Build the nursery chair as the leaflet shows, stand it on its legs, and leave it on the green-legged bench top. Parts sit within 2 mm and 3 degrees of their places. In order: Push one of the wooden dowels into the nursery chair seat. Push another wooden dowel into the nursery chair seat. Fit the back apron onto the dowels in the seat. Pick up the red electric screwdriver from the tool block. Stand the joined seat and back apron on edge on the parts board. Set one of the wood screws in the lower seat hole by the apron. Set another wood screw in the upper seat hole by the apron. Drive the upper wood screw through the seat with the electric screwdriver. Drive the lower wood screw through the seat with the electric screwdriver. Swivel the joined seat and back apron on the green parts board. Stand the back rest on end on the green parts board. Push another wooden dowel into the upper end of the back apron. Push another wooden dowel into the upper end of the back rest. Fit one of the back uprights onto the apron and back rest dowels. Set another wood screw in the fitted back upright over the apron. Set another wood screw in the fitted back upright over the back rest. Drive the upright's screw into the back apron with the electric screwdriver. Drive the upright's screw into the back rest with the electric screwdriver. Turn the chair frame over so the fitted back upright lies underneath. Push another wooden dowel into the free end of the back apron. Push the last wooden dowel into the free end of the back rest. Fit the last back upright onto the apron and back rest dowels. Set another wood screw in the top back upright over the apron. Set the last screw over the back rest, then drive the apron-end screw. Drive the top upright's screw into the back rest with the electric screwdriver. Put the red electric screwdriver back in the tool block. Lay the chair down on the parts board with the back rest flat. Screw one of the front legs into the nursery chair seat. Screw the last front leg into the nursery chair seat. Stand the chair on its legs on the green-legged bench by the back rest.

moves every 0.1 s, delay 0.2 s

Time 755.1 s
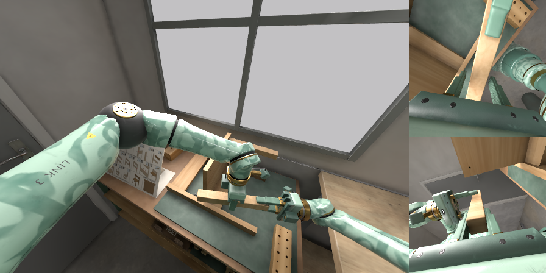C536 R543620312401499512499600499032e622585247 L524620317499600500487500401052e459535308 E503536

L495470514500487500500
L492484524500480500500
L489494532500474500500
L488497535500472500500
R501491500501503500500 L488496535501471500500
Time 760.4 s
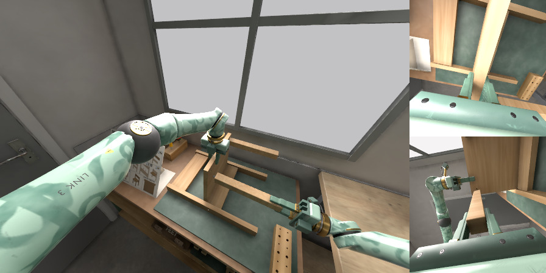C536 R555619313411500546503600506032e632567246 L509617361500600500589500455020e464545307 E503536

R501498506
R502498512500499501500
R502497514500498501500
R501498513
R498498510
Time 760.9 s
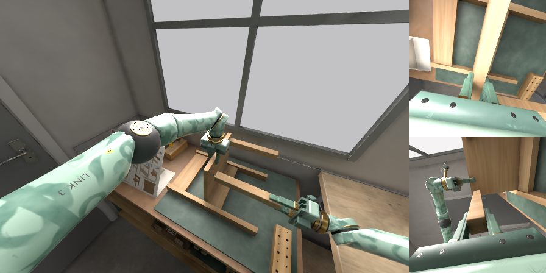C536 R556619316411500545503600506032e632567247 L509617362500600500589500455020e464545307 E503536

R495499506
hold
hold
R500499499
hold
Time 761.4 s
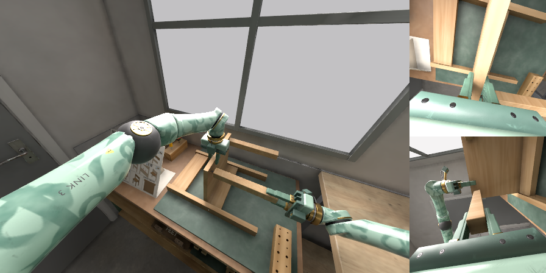C536 R554619320410500544503600506032e630569251 L509617361500600500589500455020e464545307 E503536

hold
R498499499
R497499499
R496499500
R496498501
R496498502
R495499502
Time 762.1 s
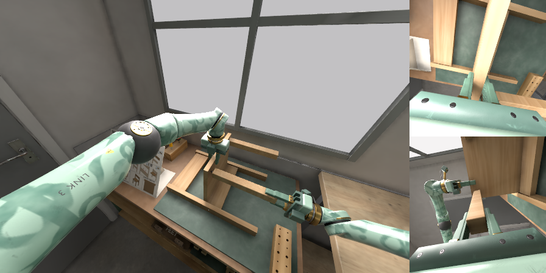C536 R553619320410500544503600506032e630569251 L509617361500600500589500455020e464545307 E503536

R495499502
hold
hold
R496498502499499501500
R497498501496499502500
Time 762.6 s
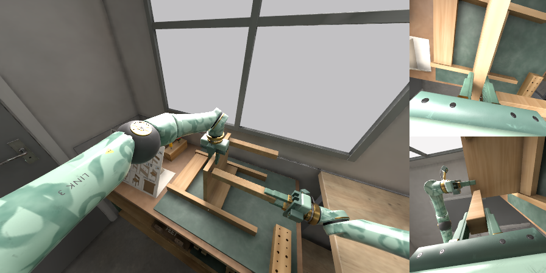C536 R553619321410500544503600506032e630569251 L509617362500600500589500455020e464545308 E503536

R497498501491500505500
R496499500486500508500
R496499501482499510500
R497498501479499512500e499496508
R496498501478499512500
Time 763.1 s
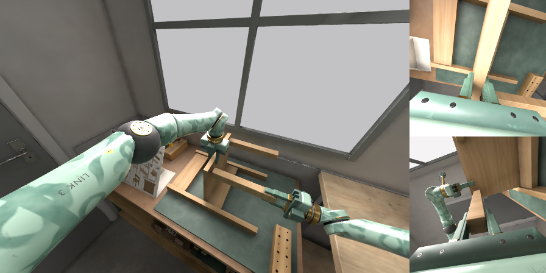C536 R553619321410500544495599490032e630569251 L509617362500600500589500455020e464545308 E503536

R496498501478499512500
R496498501478499512500
R496499501477499513500
R496499501477500513500
R496498501478500512500
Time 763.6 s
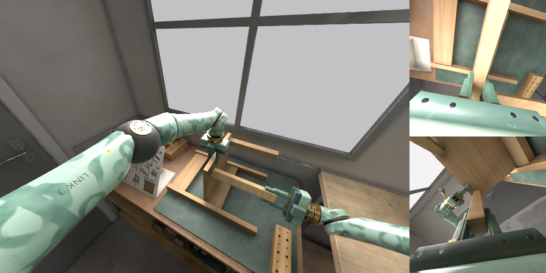C536 R553619321410500544477585452032e630567254 L509617362500600500589500455020e464545308 E503536

R497498502478499512500
R497498502478499512500
R496499502477500513500e498496507
R496498502476500513500
R497498502473500514500
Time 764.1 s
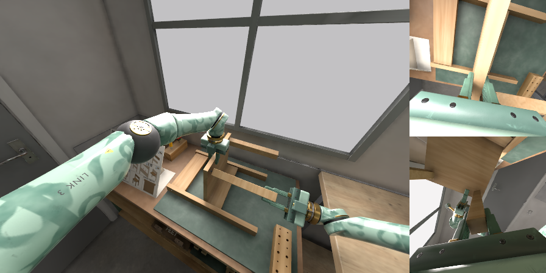C536 R553619321410500544462553424032e629565255 L509617362500600500589500455020e464545308 E503536

R497499502470500516500
R496499502466500518500
R496499502464500519500
R496499502463500519500e497493510
R496499502463500520500e497493511
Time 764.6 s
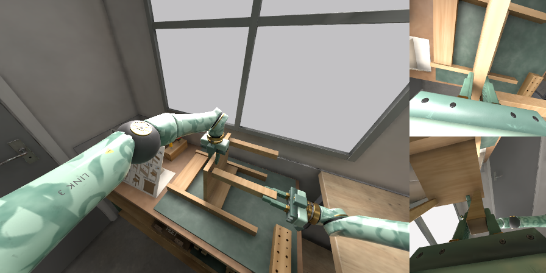C536 R553619321410500544456495410032e629563258 L509617362500600500589500455020e464545308 E503536

R497499502463500519500e498496506
R497499502463500519500
R496500502463500519500e499501501
R496500502463500520500e500502499
R496500502463500519500e500502499
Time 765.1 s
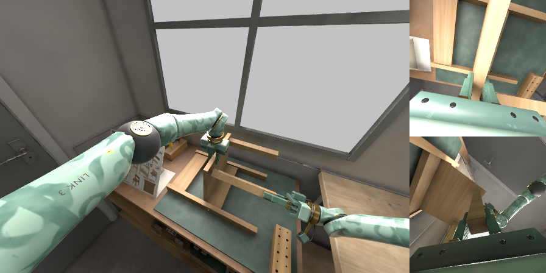C536 R553619321410500544469428437032e628561261 L509617362500600500589500455020e464546308 E503536

R496499502463499519500e499500502
R496500502463500519500e500499501
R496499501462500519500e499499503
R496499501462499519500e500499500
R496499502463499519500e499499502
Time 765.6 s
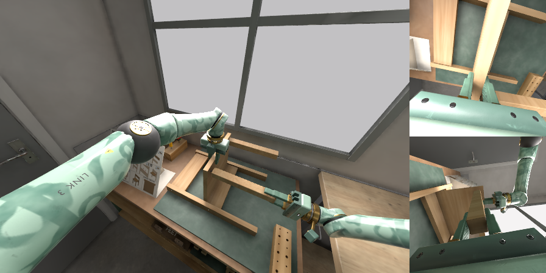C536 R553619321411500545499400498032e628561260 L509617362500600500589500455020e463545308 E503536

R496500501466500518500e499501501
R496499501470499516500e499499502
R496499501475499513500
R496499501481499510500
R497499501488499506500e500500500
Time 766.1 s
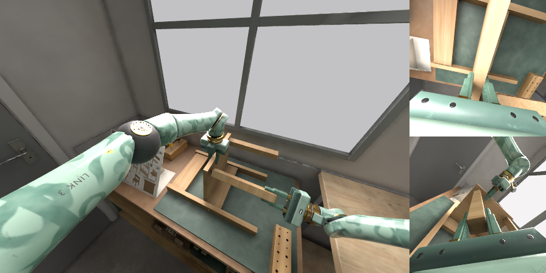C536 R553619321411500545527421554032e628561260 L509617362500600500589500455020e464545308 E503536

R498499500493500503500
R500499499
R502500498499500501500
hold
R502500498
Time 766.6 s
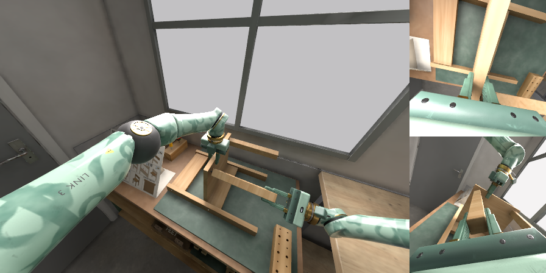C536 R553619321411500545533433566032e629561260 L509617362500600500589500455020e464545307 E503536

hold
hold
R501499499
R499500500500499499540
R499500500500499499540
R499500500500500500531
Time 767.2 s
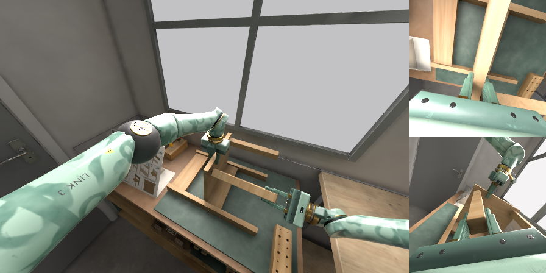C536 R553619321411500545533433566033e629561260 L509617361500600500589500455020e464545307 E503536

hold
hold
hold
hold
R500505500501500503500
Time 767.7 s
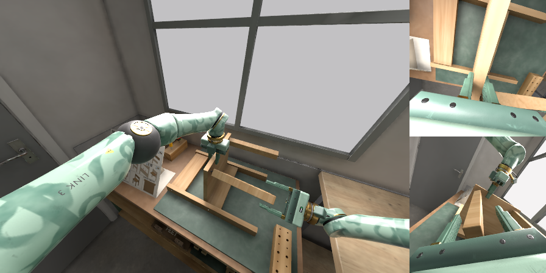C536 R553619321410501545533433566078e629561260 L509617362500600500589500455020e464545307 E503536

R499510500506500504500
R499508500524501494500
R499503499541502481500
R500500499550503474500
R500499499552504472500
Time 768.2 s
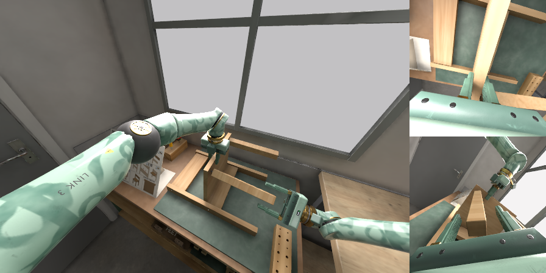C536 R552622321411494544530418549078e626566262 L509617361500600500589500455020e464545307 E503536

R501500499553504472500
R501500499553503473500
R500500500552503473500
R500500500552504473500
R500499499552504473500
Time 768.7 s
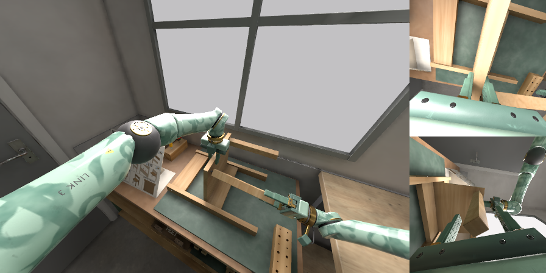C536 R552622321410494544485410458078e627570256 L509617362500600500589500455020e464545307 E503536

R501499499552504473500
R500500499552503473500e500505494
R500500499552503473500
R500500499553504473500
R501499499553504473500
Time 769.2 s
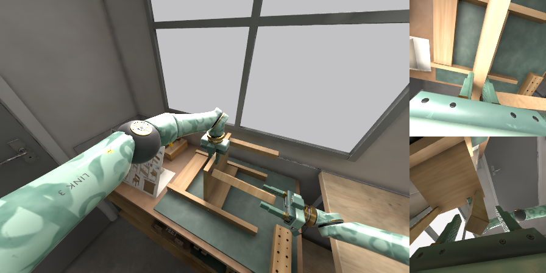C536 R552622321410495544456495410078e628574251 L509617362500600500589500455020e464545307 E503536

R500499499552504473500
R500500500552504473500
R500500500552503473500
R500500499552503473500e498506494
R500500499552503474500
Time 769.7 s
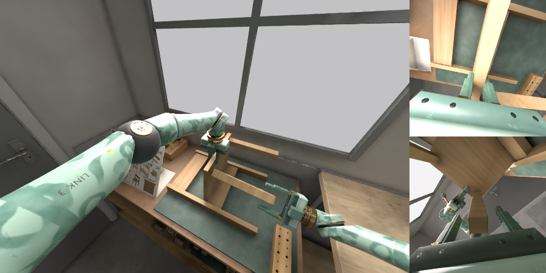C536 R552622321411495545473586456078e627578247 L509617362500600500589500455020e464545307 E503536

R500500499552504474500
R500500499552504473500
R500499499549503475460
R500499500532502484460
R500500500512501494460
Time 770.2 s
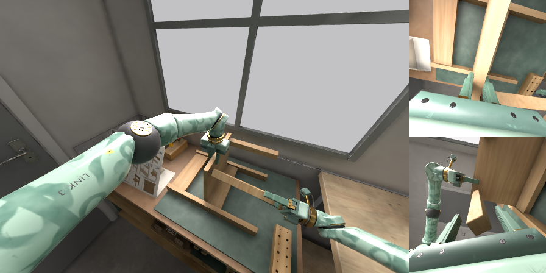C536 R552622321411495545518587546078e626583242 L509617362500600500589500455020e464545307 E503536

R500500500502500499461
R500499499
hold
hold
R500497499499500499500
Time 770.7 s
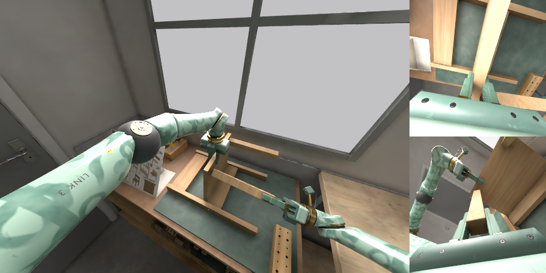C536 R552622321411495545527574562032e625585241 L509617362500600500589500455020e464545307 E503536

R500494499498500498500
R500492499498500497500
R500493500495500499500
R500495500478499509500
R500498500460499520500
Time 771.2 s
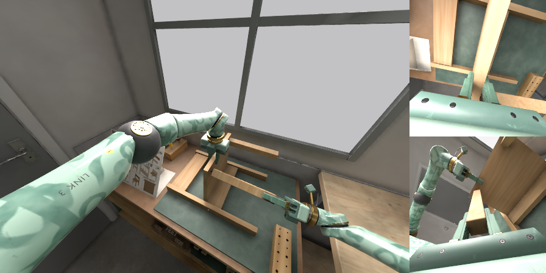C536 R552620321411499545529575560032e626582241 L509617362500600500589500455020e464545307 E503536

R500499500450500525500e504488510
R500499500448500526500
R500499500447500526500
R500500500447500527500
R500500500447500526500
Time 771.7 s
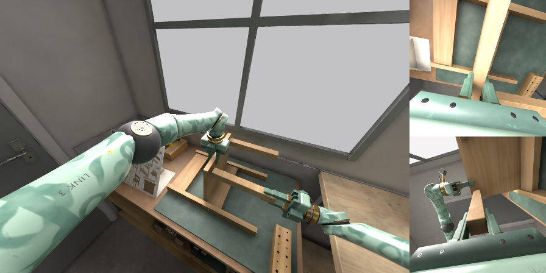C536 R552619321410500544494599489032e629577244 L509617362500600500589500455020e464546307 E503536

R500500500447500526500
R500501500447500526500
R500501500447500526500e502489510
R500501500446499525500
R500500500446499525500
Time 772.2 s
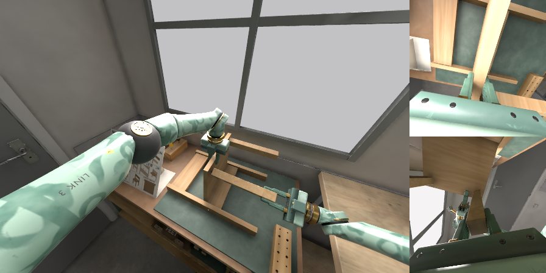C536 R552619321411498545458536417032e629574247 L509617362500600500589500455020e464546307 E503536

R500501499447499525500
R500501499447499526500
R500501499447498526500
R500500499447498526500
R499500499447498526500
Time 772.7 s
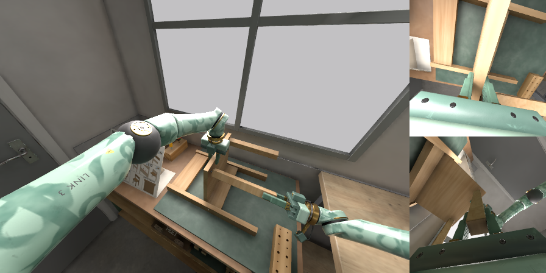C536 R553619321411499545466435432032e630569252 L509617362500600500589500455020e464545307 E503536

R499500499447498526500e499490511
R499500499447498527500
R500500499448498527500
R499499499448498527500
R500499499451498525540
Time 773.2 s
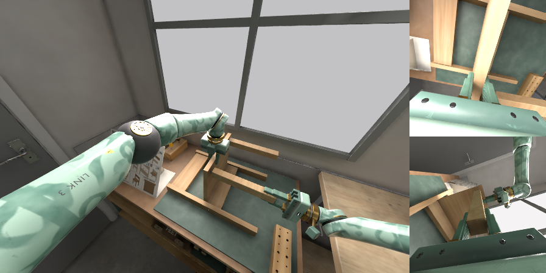C536 R553619321411500545509402518032e629565256 L509617362500600500589500455020e464545307 E503536

R500499499468499516500
R500499499488499507500
hold
hold
hold
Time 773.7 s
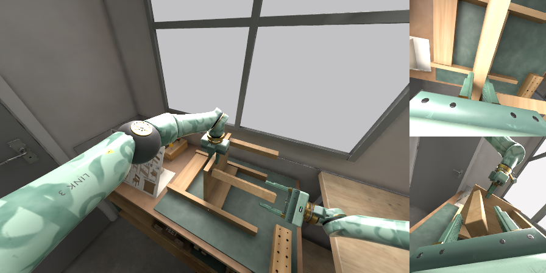C536 R553619321410500545533433567072e629563259 L509617362500600500589500455020e464545307 E503536

R500500499521500489500e500501500
R500500499542500478500
R500500499552500472500
R500499499553500472500
R500499499553500473500
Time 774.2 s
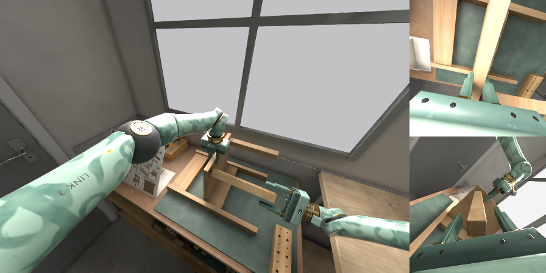C536 R552619321410500544517408536072e629563258 L509617361500600500589500455020e464545307 E503536

R501500499552500473500
R501500500552501473500
R500500500553501473500
R500500499552500473500
R500500499552500473500e500505494
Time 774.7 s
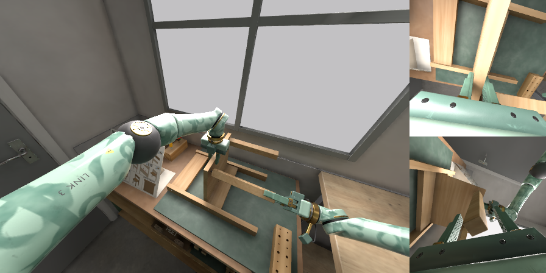C536 R552619321410500544472422445072e630567253 L509617362500600500589500455020e464545307 E503536

R500499499553500473500
R500499499552500473500
R500500499552501473500
R500500500553501473500
R500500500552500473500
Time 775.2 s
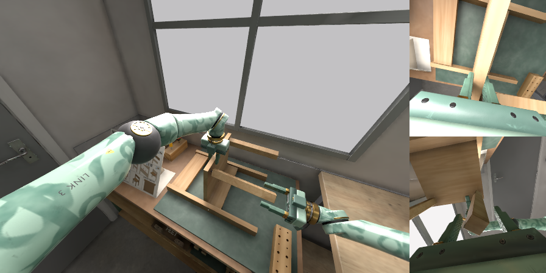C536 R552619321410501544456517412072e630571249 L509617362500600500589500455020e464545307 E503536

R500499499552500473500
R500499499553500473500e499506494
R500500499553500473500
R500500500552500473500
R500500499552501473500
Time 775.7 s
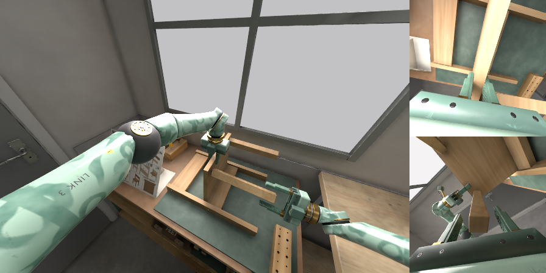C536 R552619321410500544486595471072e629575245 L509617362500600500589500455020e464545307 E503536

R500500499553500473500
R500500499549500475460
R500499500531500484460
R500499499512500494460
R500499500502500500490
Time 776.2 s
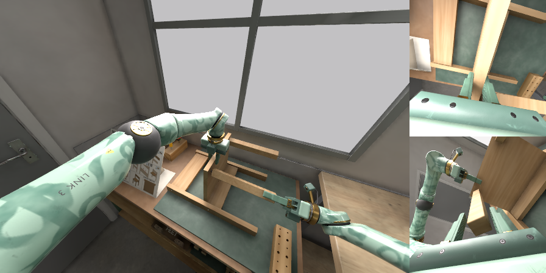C536 R552619321411501545529577556038e628580241 L509617362500600500589500455020e464545307 E503536

R500500499500500501490
R500500499500500500490
R500499499496500502500
R500499500479500511500e503493506
R500499500460500521500
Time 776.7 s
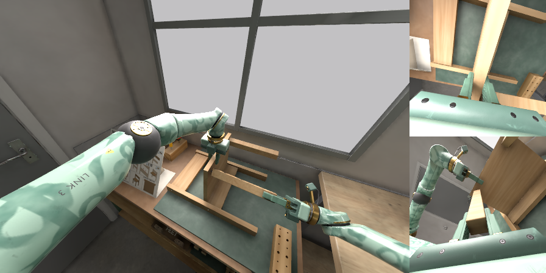C536 R552619321411500545530574560032e627581240 L509617362500600500589500455020e464545307 E503536

R501499500450500526500
R500500500448500526500
R501500500447500526500
R501500500447500526500
R501500500447500526500
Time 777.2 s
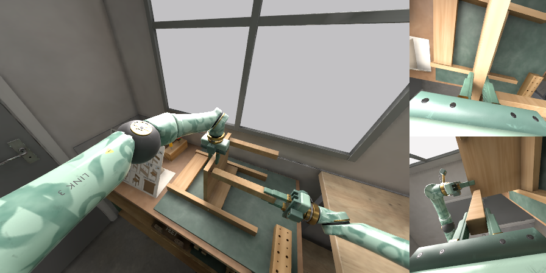C536 R552619321410499544494599489032e629577244 L509617362500600500589500455020e464545307 E503536

R500501500447500526500e502489509
R500501500447500526500
R500501500446499525500
R500501499446499525500
R500501499447499525500
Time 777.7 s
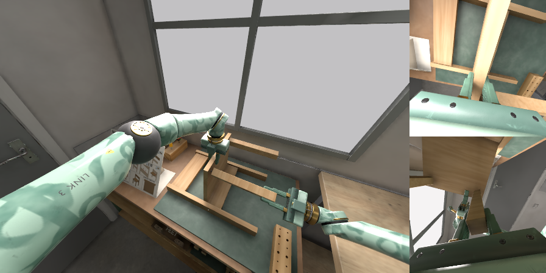C536 R552619321410498544458536417032e629573248 L509617362500600500589500455020e464545307 E503536

R500501499447499525500
R500500499447498526500
R500501499447498526500e501489510
R500500499447498526500
R500500499447498526500
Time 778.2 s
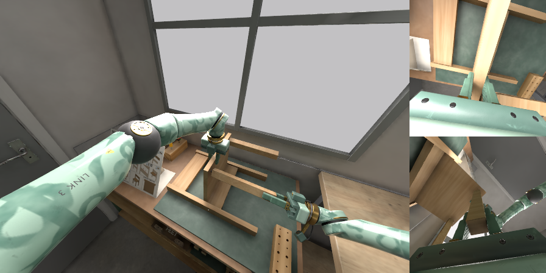C536 R552619321411499545466436431032e630570251 L509617362500600500589500455020e464545307 E503536

R500500498447498526500
R500500498447498527500
R500500498447498527500
R500499499448498527500e498490511
R500499499451498525528
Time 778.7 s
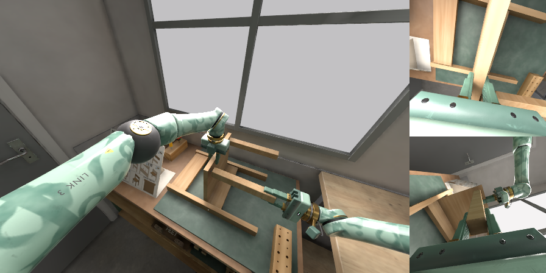C536 R553619321411500545509402518032e630565256 L509617361500600500589500455020e464545307 E503536

R500499499469499516500
R500499498488499507500
hold
hold
hold
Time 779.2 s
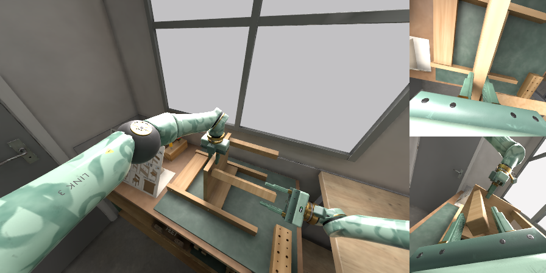C536 R553619321410500544533433567060e629562259 L509617362500600500589500455020e464545307 E503536

R500500500521500489500
R500500500542500478500
R500500499552501473500
R500500499553501473500
R501500499553500472500
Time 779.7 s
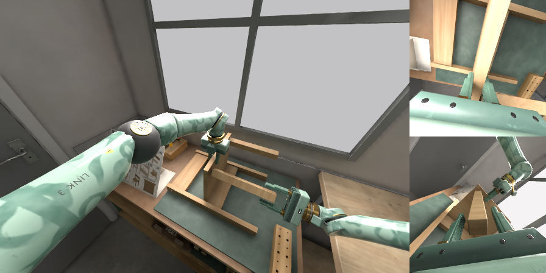C536 R552619321410500544517408536060e629564258 L509617362500600500589500455020e464545307 E503536

R501500499553500472500e501504494
R500499499552500473500
R500499500552500473500
R500500499552500473500
R500500499553500473500
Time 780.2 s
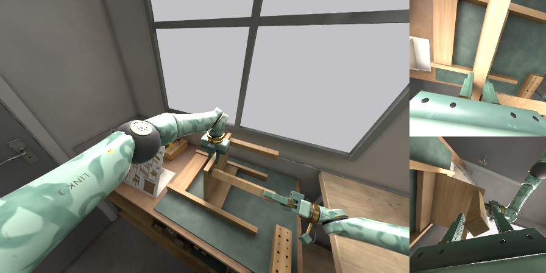C536 R552619321410500544473421445060e630567254 L509617362500600500589500455020e464545307 E503536

R500500499553501473500
R501500500553501473500
R501499499552500473500
R500499499552500473500
R500500499553501473500e499505494
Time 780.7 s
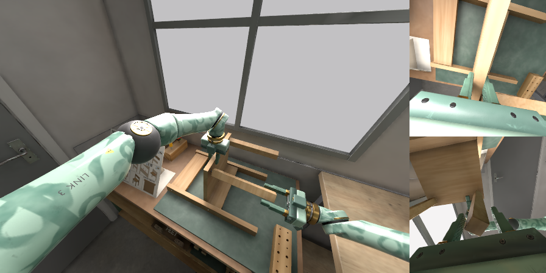C536 R552619321410500544456517412060e630571249 L509617362500600500589500455020e464545307 E503536

R500500500553501473500
R500499500553500473500
R500500499552500473500
R500500499552500473500
R500500499552500473500
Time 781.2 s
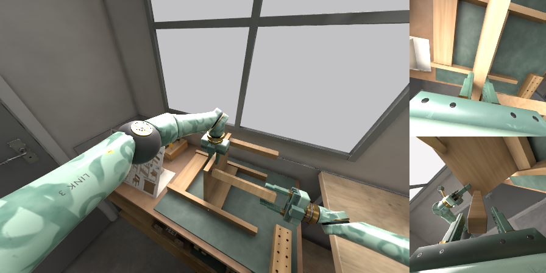C536 R552619321410500544486595471060e629575246 L509617362500600500589500455020e464546307 E503536

R500500499552500473500
R500500499549500475460
R500499500532500484460
R500499500513500494460
R500499500502500500490
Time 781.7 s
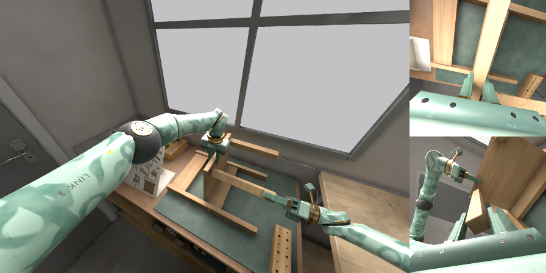C536 R552619321410501544528577557033e628580241 L509617362500600500589500455020e464546307 E503536

R500499500496501502490
R500499500479501511490e503494505
R500499500460500521500
R500499500449500526500
R500500500447500527500
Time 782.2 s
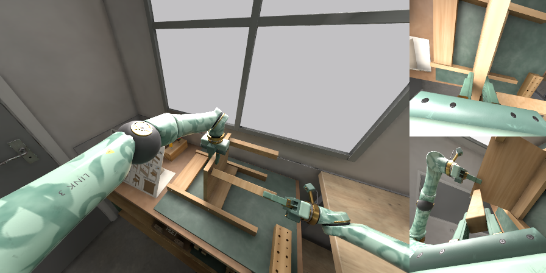C536 R552619321410500544522587544032e628579241 L509617362500600500589500455020e464545307 E503536

R500500500447500527500
R500500501447500526500
R500500500447500526500
R500501500447500526500e502489509
R500501500447500525500
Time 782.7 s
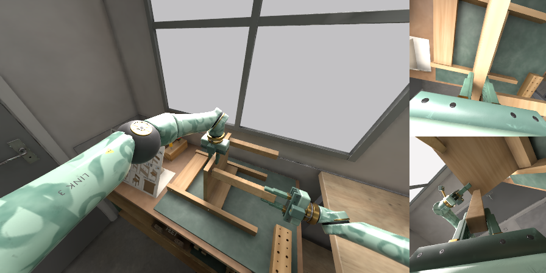C536 R552619321410499544476585453032e629575245 L509617362500600500589500455020e464545307 E503536

R500501500447499525500
R500502500447499525500
R500502499447499525500
R499501499446499526500
R499501499446499526500
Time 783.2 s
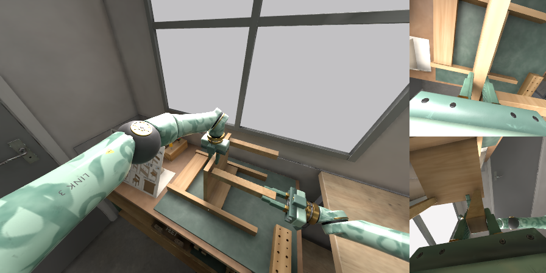C536 R553619321410499545456495411032e629571250 L509617362500600500589500455020e464545307 E503536

R499501499447498526500e500490510
R499501498448498526500
R499501498447498526500
R499501498447498526500
R499500498447498527500
